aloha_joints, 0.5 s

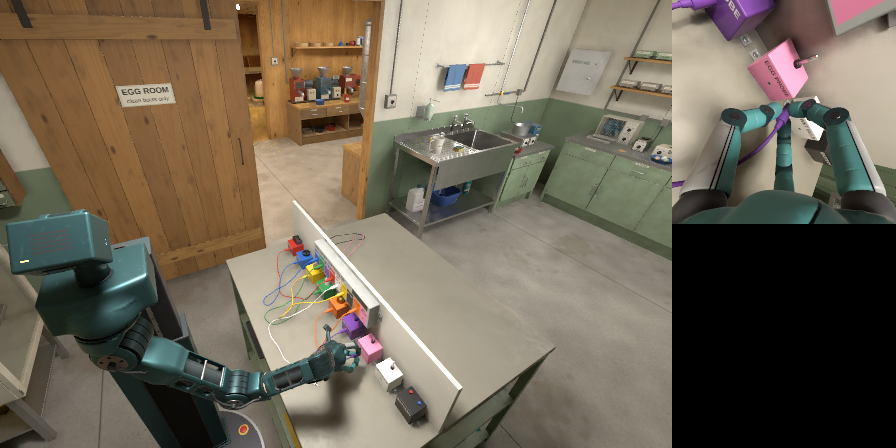R joints -67 35 81 44 -98 34, 203 608 944, 0 82 -57, 87 28 41, 9, tips 0 -12 152, 12 7 151, -11 6 152. Torso joints 644. Base. Camera 718 201 1943, -71 43 -56, 50 87 3
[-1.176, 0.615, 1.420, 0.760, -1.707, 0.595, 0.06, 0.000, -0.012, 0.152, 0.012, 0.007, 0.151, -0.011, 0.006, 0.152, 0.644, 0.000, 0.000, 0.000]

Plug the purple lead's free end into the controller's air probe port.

[-1.185, 0.601, 1.675, 0.797, -1.866, 0.771, 0.09, -0.001, 0.010, 0.138, -0.014, -0.007, 0.132, 0.017, -0.012, 0.128, 0.644, 0.000, 0.000, -0.001]
